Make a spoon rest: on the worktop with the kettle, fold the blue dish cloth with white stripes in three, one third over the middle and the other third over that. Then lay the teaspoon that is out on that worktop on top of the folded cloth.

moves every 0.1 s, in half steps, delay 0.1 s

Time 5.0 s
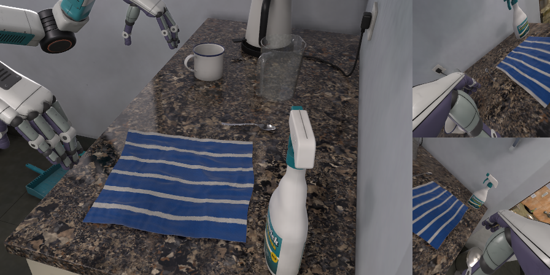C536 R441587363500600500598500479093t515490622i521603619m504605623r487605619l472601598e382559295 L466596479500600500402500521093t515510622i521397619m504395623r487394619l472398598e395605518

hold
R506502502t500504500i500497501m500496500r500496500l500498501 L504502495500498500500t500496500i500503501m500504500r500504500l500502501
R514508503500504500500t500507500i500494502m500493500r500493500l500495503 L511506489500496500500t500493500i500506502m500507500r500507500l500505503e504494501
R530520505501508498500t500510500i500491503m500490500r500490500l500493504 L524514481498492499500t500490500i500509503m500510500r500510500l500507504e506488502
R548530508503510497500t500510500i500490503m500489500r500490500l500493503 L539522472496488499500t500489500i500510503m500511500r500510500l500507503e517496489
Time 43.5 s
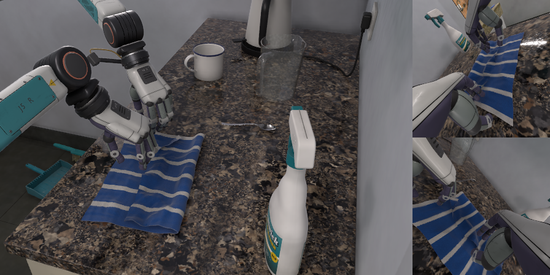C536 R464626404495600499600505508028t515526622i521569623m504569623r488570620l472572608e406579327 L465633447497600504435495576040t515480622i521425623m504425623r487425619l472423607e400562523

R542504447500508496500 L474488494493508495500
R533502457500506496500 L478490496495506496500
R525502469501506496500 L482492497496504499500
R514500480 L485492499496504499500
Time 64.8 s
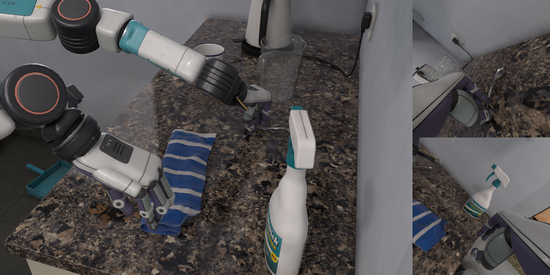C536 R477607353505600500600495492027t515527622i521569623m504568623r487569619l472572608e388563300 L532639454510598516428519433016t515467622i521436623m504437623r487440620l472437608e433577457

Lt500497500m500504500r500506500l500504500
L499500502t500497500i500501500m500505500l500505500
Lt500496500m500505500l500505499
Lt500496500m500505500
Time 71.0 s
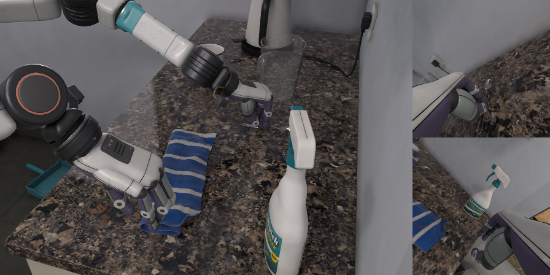C536 R478607353505600500600495492027t515527622i521569623m504568623r487569619l472572608e388563300 L534638454522597506406523474000t515454621i521444621m504448623r487452620l473443608e430570479

L463502518500522500500
L456502526499530502500
L452502531499534502500
L450502536500536500500
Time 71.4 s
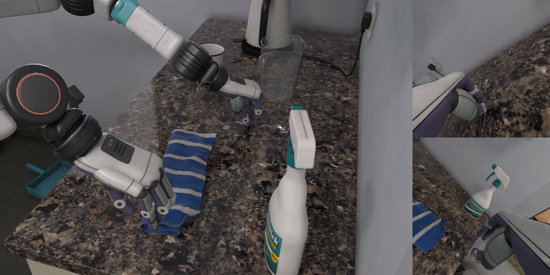C536 R478607353505600500600495492027t515527622i521569623m504568623r487569619l472572608e388563300 L528638458522597502403523490000t515454621i521444621m503448623r487449620l473443608e425567491

L452502537500536500500e458500572
L461502534499530502500
L470502529499524502500
L480502520500518500500e479504528
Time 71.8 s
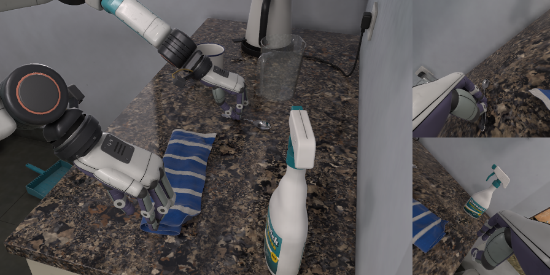C536 R478607353505600500600495492027t515527622i521569623m504568623r487569619l472572608e388563300 L518638465522597497404523515000t515454621i521444621m503448623r487449620l473443608e417566506

L486500514500512500500e483510521
L493496508e492500510
L497490501e497494503
L501480498
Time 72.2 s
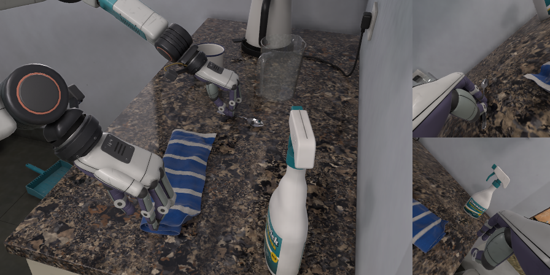C536 R478608353505600500600495492027t515527622i521569623m504568623r487569619l472572608e388563300 L515638468522597495406523524000t515454621i521444621m504449623r487449620l473443608e413566511

L500474500
L498480499
hold
hold
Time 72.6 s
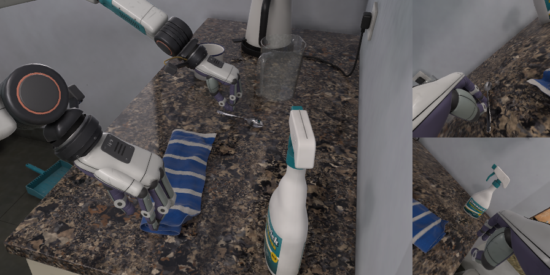C536 R478607353505600500600495492027t515527622i521569623m504568623r487569619l472572608e388563300 L515634468522597495405523524000t515454621i521444621m504449623r487449620l473443608e413565511

hold
L503500499499494502500t500498499i500502500m501500500r500498500l500499500
L505498498501486503500t500507501i500496501m500493501r500493500l500494501
L507496494503476503500t500516501i500490501m500487500r500482501l499490500
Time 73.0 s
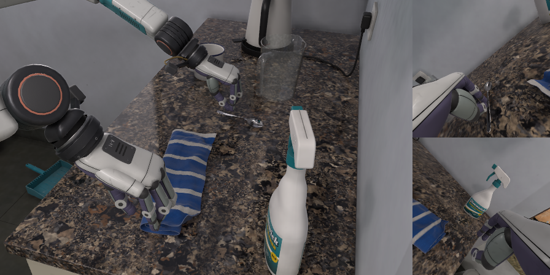C536 R478608353505600500600495492027t515527622i521569623m504568623r487569619l472572608e388563300 L515634468521598495405522522000t515454621i521444621m504448623r487449620l473442608e413565511

R500500500 L510498491502470505500t500518501i500488502m500485500r501488500l500492500
R501500498 L515498489502468505500r501493499l501495500
L514496491505466504500i500496500r500496499l500495500
L514496492505466504500l500496500e526492461
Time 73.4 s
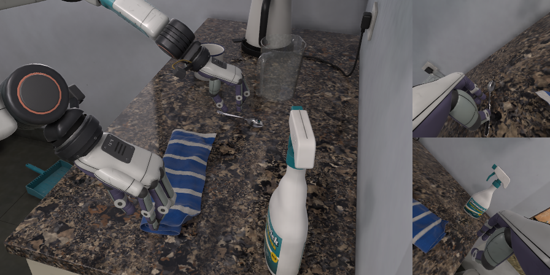C536 R478607353505600500600495492027t515527622i521569623m504568623r487569619l472572608e388563300 L518634467518598502402518499025t515472622i521432623m504433623r488434620l473432608e418565504

L514496492504466506500
L514496492504466506500l500498500
R499498502 L510496495505466504500
L510498495505466504500
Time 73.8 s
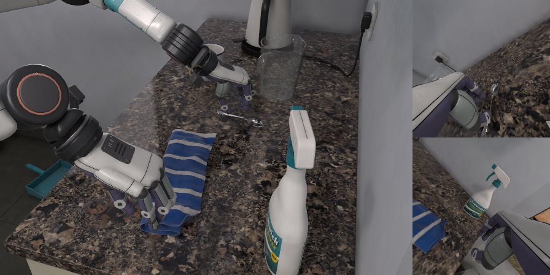C536 R478607353505600500600495492027t515527622i521569623m504568623r487569619l472572608e388564300 L520633465513599508404515477027t515474622i521431623m504432623r487431620l472429608e422564497

L514498492502466505500
L514498490502466505500
L514498492504464506500
L513498494504466506500
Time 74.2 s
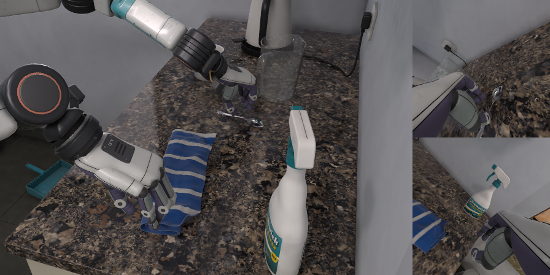C536 R478607353505600500600495492027t515527622i521569623m504568623r487569619l472572608e388564300 L523633464507599513412512453027t515474622i521431623m504432623r487431620l472428608e428566485

L514500492505468504500
L511504494505472504500
L507508494503478503500
L503514497502486501500
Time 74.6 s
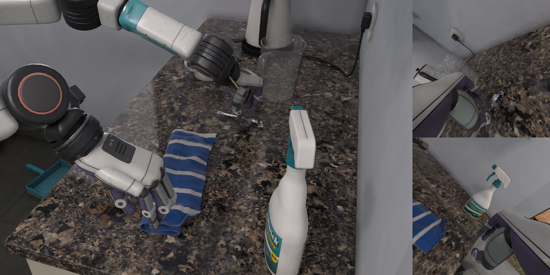C536 R478608353505600500600495492027t515527622i521569623m504568623r487569619l472572608e388564300 L526634462498599516427510432027t515474622i521431623m504432623r487431620l472428608e432572466

L502524501502492501500
L501524503
L501516503
R498498499 L499506502
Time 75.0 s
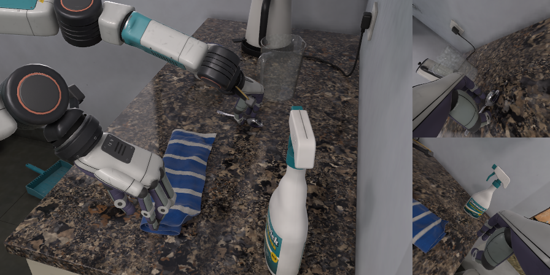C536 R478608353505600500600495492027t515527622i521569623m504568623r487569619l472572608e388564300 L526638462497598517431510429027t515474622i521431623m504432623r487431620l472428608e433576461

R498498499
L500502500500500500500
R499500497 L500502500
hold
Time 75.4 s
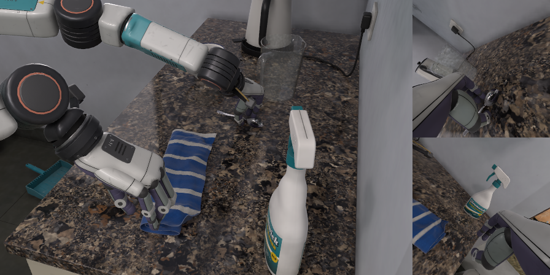C536 R478607353505600500600495492027t515527622i521569623m504568623r487569619l472572608e388564300 L526639463497599517431510429027t515474622i521431623m504432623r487431620l472428608e433576461

R498498499 Lt501498500i500503500m500502500r500502500l500498500
Lt500495500i500506500m500506500r500505500l500502500
R499498502 Li500506500r500505500
Lt501495500i500506499m500506500r500506500l500503500
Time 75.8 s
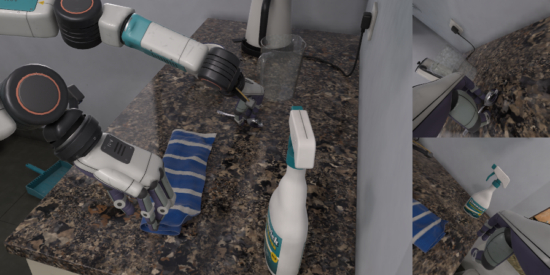C536 R478607353505600500600495492027t515527622i521569623m504568623r487569619l472572608e388564300 L526639462497599517431510429023t514472622i521434623m504434623r487433620l472428608e433576461

Lt501495500i500505499m500506500r500506500l500503500
Lt501495500m500506500r500506500l500503500
Lt501495500m500506500r500506500l500504500
Lt500496500m500506500r500506500l500504500
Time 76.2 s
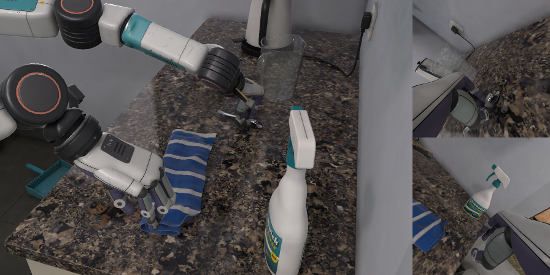C536 R478607353505600500600495492027t515527622i521569623m504568623r487569619l472572608e388564300 L526639462497599517431510429009t515466622i521441622m504443623r487441620l472432608e433576461

Lt500495500m500505500r500506500l500506500
Lt500500499m500501500l500507500
Lt500498499i500496501m500502499l500507499
Lt501494498i500498500m500503498l500507499
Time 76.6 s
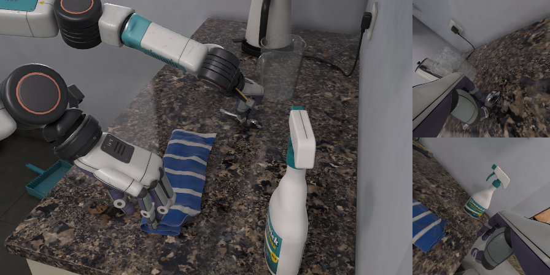C536 R478607353505600500600495492027t515527622i521569623m504568623r487569619l472572608e388564300 L526639462497599517431510429006t515464622i521441622m504446624r487448620l472440608e433576461

Lt501492498i500499500
Li500502500m500503499
Lt500495499
L497500501t500496499m501504499
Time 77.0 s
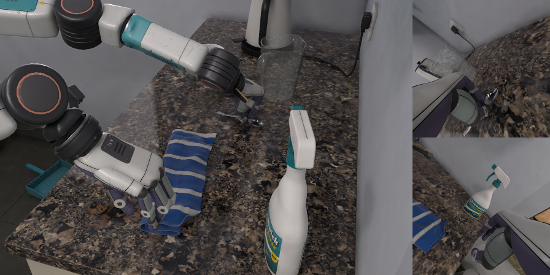C536 R478607353505600500600495492027t515527622i521569623m504568623r487569619l472572608e388564300 L526639462497598517431510429004t515462622i521438623m504447623r487448620l472445607e433576461

Li500503499
Lm500504498
hold
L501500498
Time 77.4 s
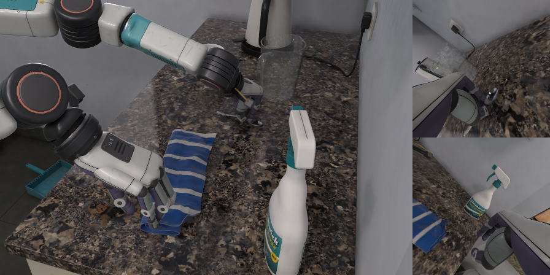C536 R478607353505600500600495492027t515527622i521569623m504568623r487569619l472572608e388564300 L526639463497599517431510429004t516461622i521438622m504447624r487448620l472446607e432576462

hold
hold
hold
hold
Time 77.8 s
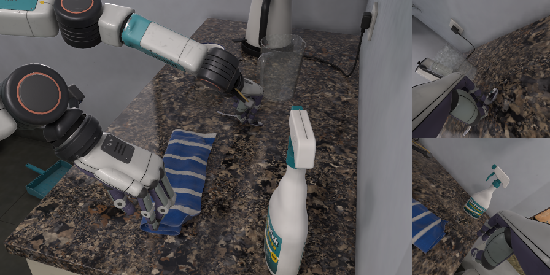C536 R478607353505600500600495492027t515527622i521569623m504568623r487569619l472572608e388564300 L526639463497598517431510429003t515461622i521439622m503447623r487448620l472446607e432576462

L497500501
L497498503
L497494503
L497482501i500501500e503482503
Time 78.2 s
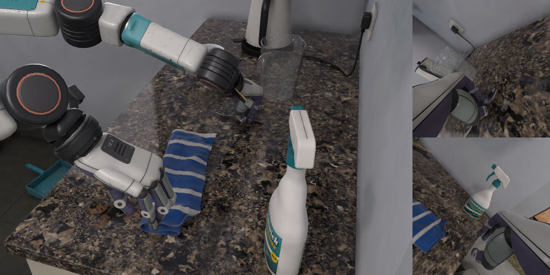C536 R478607353505600500600495492027t515527622i521569623m504568623r487569619l472572608e388564300 L526639463497598517431510429002t515461621i521440622m504448623r487448620l472446607e433576462

L498470499i500499500m500501500
L496456494
L491448490l501501500
L489444485
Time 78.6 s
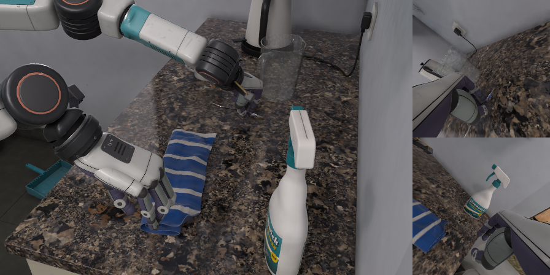C536 R478607353505600500600495492027t515527622i521569623m504568623r487569619l472572608e388564300 L525632462497598517431510429000t515459621i521439622m504450622r487448620l472446607e432569465

L487450484
L490470488
hold
hold
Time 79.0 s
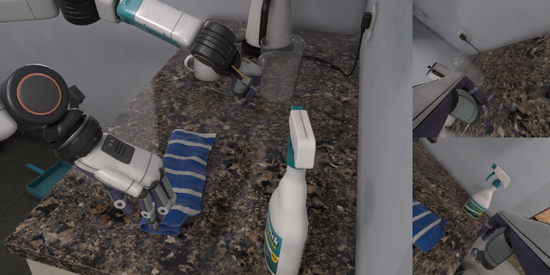C536 R478607352505600500600495492027t515527622i521569623m504568623r487569619l472572608e388564300 L523624459497598517431510429000t515459621i521439622m504450622r487448620l473447607e432565467

hold
R501500503500500500500
R501498503
L498498499500502500500
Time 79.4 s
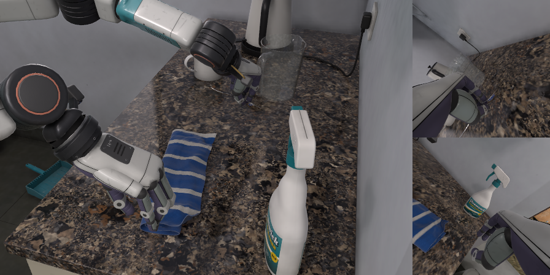C536 R478607353505600500600495492027t515527622i521569623m504568623r487569619l472572608e388564300 L523624459497598517431510429000t515459621i521439622m504450622r487448620l473447607e432565467

L496498494501508498500
L491498490499516497500
R496498499 L488498487497522497500
L486498482498528495500e488480547
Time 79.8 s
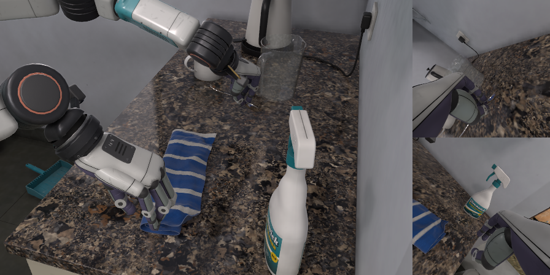C536 R478607353505600500600495492027t515527622i521569623m504568623r487569619l472572608e388564300 L522624458499599517426511433000t515459621i521439622m504450622r487448620l473447607e431563471

L481500476498532495500e487476546
R500500500 L477498470498534495500e483484549
L472500466498534495500e484492547
L470498461498534495500e485486539
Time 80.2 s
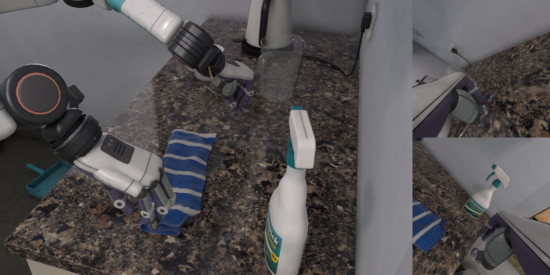C536 R478607352505600500600495492027t515527622i521569623m504568623r487569619l472572608e388564300 L519624453506599515414513452000t515459621i521439622m504450622r487448620l473447607e429560481

L466500455498534495500
L462498447498536495500
L457500443498536495500
L454498440498534495500
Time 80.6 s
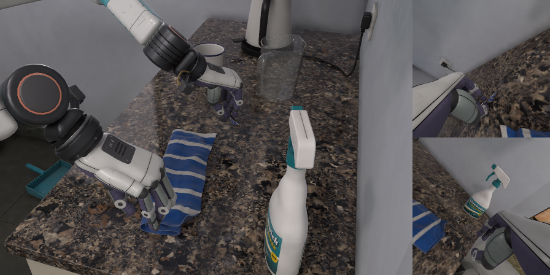C536 R478608353505600500600495492027t515527622i521569623m504568623r487569619l472572608e388564300 L512624443514598511404517476000t515459621i521439622m504450622r487448620l473447607e425557489

L453496437498534495500e492494514
L457498434498534495500e495492509
L457500434498534495500e495494507
Re500496500 L455500438498534495500
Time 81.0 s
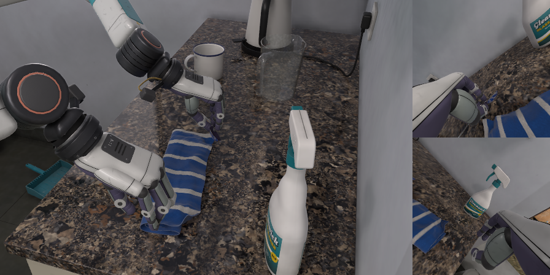C536 R478607353505600500600495492027t515527622i521569623m504568623r487569619l472572608e388563300 L502624429521598505402521501000t515459621i521439622m504450622r487448620l473447607e423556492

L455500440500534496500
L456500440498534495500
R497500501 L456508442497534497500
R499500502 L464518450497532497500
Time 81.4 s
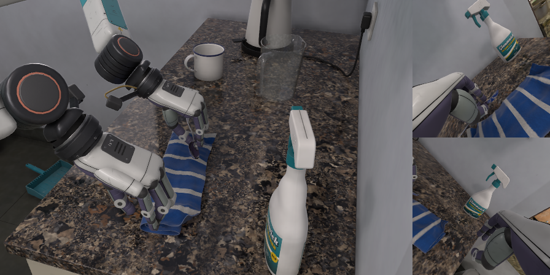C536 R478607353505600500600495492027t515527622i521569623m504568623r487569619l472572608e388563300 L493624415525597499407525525000t515459621i521439622m504450622r487448620l473447607e423557493

L470534461499524497500
L480542473499516497500
L490542486
L497534497500504500500e505520493
